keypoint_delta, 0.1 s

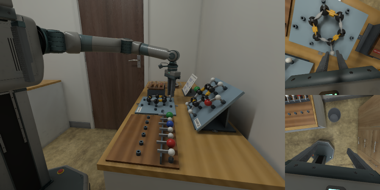R -300 49 261, 0 100 0, -42 0 -91, 128. L 193 279 924, -2 100 2, -33 -3 94, 30. Base. Camera 337, -1 29 96, 100 2 0

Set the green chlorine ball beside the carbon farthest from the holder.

R500500500 L497482488502499500500499500 B500500500
